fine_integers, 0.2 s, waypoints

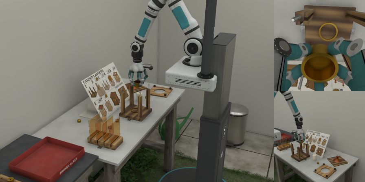R 441 6 225, 0 -1 -100, 78 62 -1, 50, tips 0 -33 147, 32 -10 147, 19 27 147, -19 26 146, -31 -10 146. Base. Camera -481 1839 1073, 41 -82 -41, -89 -45 -1
44092,576,22462,13608,28208,-174,4986,0,-3286,14703,3216,-1007,14665,1947,2703,14662,-1940,2623,14636,-3084,-986,14627,0,0,0

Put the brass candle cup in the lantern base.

44241,3373,19122,14127,28018,-57,3487,0,-2003,14219,1596,-570,14000,1009,1360,14004,-997,1312,13980,-1610,-537,14058,-8,7,3
